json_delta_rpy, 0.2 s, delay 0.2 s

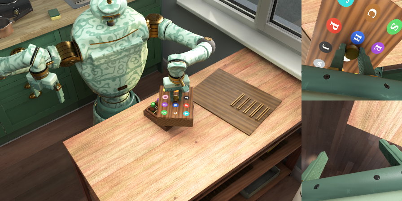R 362 -393 329, -1 1 -100, 74 67 0, 110. L 514 129 186, -1 0 -100, -32 -95 1, 27. Base. Camera 1412 -433 1237, -64 31 -71, 47 88 -4

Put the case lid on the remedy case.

{"left": {"position": {"x": -11.3, "y": 1.4, "z": -0.2}, "rotation": {"roll": 0.1, "pitch": -0.1, "yaw": -8.2}, "grip": 0.13}}
